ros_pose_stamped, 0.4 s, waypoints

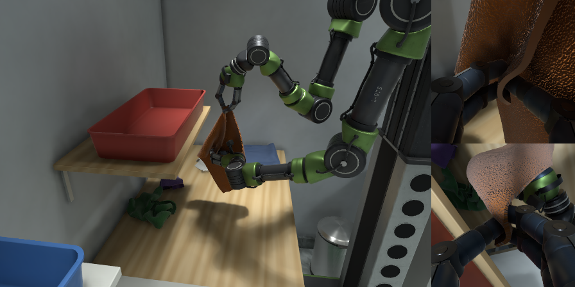R 493 -71 467, 17 0 -99, -92 35 -16, 0, tips 0 -4 145, 12 2 146, -12 2 146. L 540 -105 262, 70 -70 -14, -71 -71 0, 0, tips 0 7 146, 12 -4 148, -12 -3 146. Base. Camera 390 936 806, 13 -89 -43, -99 -14 0
right_pose: {position: {x: 0.4935, y: -0.0707, z: 0.4674}, orientation: {x: -0.566, y: 0.820, z: -0.049, w: 0.071}}
right_gripper: {position: 0.0000}
right_thumb: {thumb_x: 0.0000, thumb_y: -0.0045, thumb_z: 0.1446}
right_index: {index_x: 0.0115, index_y: 0.0022, index_z: 0.1462}
right_middle: {middle_x: -0.0115, middle_y: 0.0024, middle_z: 0.1465}
left_pose: {position: {x: 0.5395, y: -0.1048, z: 0.2625}, orientation: {x: 0.696, y: -0.288, z: 0.608, w: 0.251}}
left_gripper: {position: 0.0000}
left_thumb: {thumb_x: 0.0000, thumb_y: 0.0074, thumb_z: 0.1456}
left_index: {index_x: 0.0115, index_y: -0.0038, index_z: 0.1475}
left_middle: {middle_x: -0.0115, middle_y: -0.0034, middle_z: 0.1462}
base: {forward: 0.0000, left: 0.0000, turn_left: 0.000}

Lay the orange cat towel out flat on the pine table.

right_pose: {position: {x: 0.4937, y: -0.0727, z: 0.4674}, orientation: {x: -0.548, y: 0.832, z: -0.050, w: 0.079}}
right_thumb: {thumb_x: 0.0000, thumb_y: 0.0269, thumb_z: 0.1227}
right_index: {index_x: 0.0115, index_y: -0.0219, index_z: 0.1308}
right_middle: {middle_x: -0.0115, middle_y: -0.0232, middle_z: 0.1304}
left_pose: {position: {x: 0.5384, y: -0.0969, z: 0.2645}, orientation: {x: 0.696, y: -0.291, z: 0.607, w: 0.251}}
left_thumb: {thumb_x: 0.0000, thumb_y: -0.0257, thumb_z: 0.1233}
left_index: {index_x: 0.0115, index_y: 0.0243, index_z: 0.1309}
left_middle: {middle_x: -0.0115, middle_y: 0.0205, middle_z: 0.1319}
base: {forward: -0.0002, left: 0.0000, turn_left: 0.001}
